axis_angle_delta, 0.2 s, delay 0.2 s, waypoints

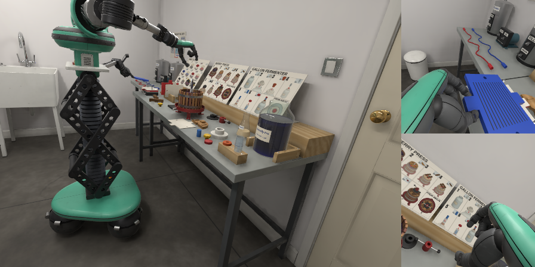R 466 -257 1147, 51 0 -86, 86 0 51, 32, tips 15 14 124, 15 79 125, 6 44 74, -10 40 66, -22 39 59. L 358 659 938, 71 0 -70, 1 -100 1, 13, tips 16 -28 124, 16 -66 126, 6 -45 63, -10 -43 56, -22 -42 51. Base. Camera -87 -1326 1184, 49 80 -35, 87 -49 10

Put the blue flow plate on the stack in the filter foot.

right position: 0.0 0.0 -0.1; rotation: 0.19 0.87 -0.46 0.3; gripper: 3.2; thumb: 0.0 -0.1 0.0; index: 0.0 0.1 0.0; middle: 0.0 0.0 0.0; ring: 0.0 0.1 -0.1; little: 0.0 0.0 -0.1
left position: 0.8 0.2 0.0; rotation: -0.09 -0.60 0.80 0.1; gripper: 0.0; thumb: 0.6 -3.5 -1.5; index: 0.6 3.7 -1.8; middle: 0.0 0.0 0.0; ring: 0.0 0.0 0.0; little: 0.1 0.1 0.1
base: 0.0 -0.1 0.0
